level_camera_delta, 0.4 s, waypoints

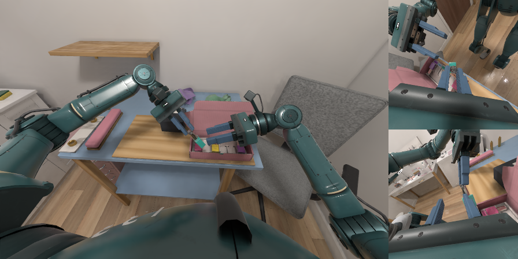R 51 303 282, -94 34 -1, 8 24 97, 46. L -21 316 322, 62 68 -40, -79 54 -29, 17. Base. Camera 512, 0 70 71, 100 0 0

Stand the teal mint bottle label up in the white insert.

R499500500500500500500 L512489483509531489492 B500500500
